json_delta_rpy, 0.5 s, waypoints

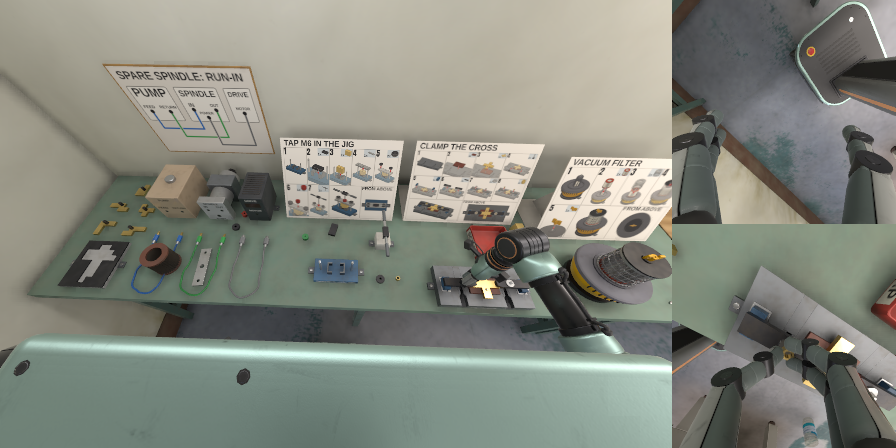R 357 -391 941, 0 0 -100, 56 -83 0, 0, tips 0 -9 146, 12 8 146, -12 9 146. L 108 330 832, 0 0 -100, -64 -77 0, 126, tips 0 75 145, 12 -74 147, -12 -74 147. Base. Camera 120 2 1609, 54 2 -84, 3 -100 0

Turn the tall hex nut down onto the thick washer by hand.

{"right": {"position": {"x": 3.6, "y": -1.7, "z": -0.4}, "rotation": {"roll": -0.2, "pitch": -0.2, "yaw": -61.8}, "thumb": {"thumb_x": 0.0, "thumb_y": 10.6, "thumb_z": -4.6}, "index": {"index_x": 0.0, "index_y": -6.4, "index_z": -2.3}, "middle": {"middle_x": 0.0, "middle_y": -8.2, "middle_z": -3.5}}, "left": {"position": {"x": 0.1, "y": -0.3, "z": 0.1}}, "base": {"forward": 0.0, "left": -0.3, "turn_left": 0.0}}
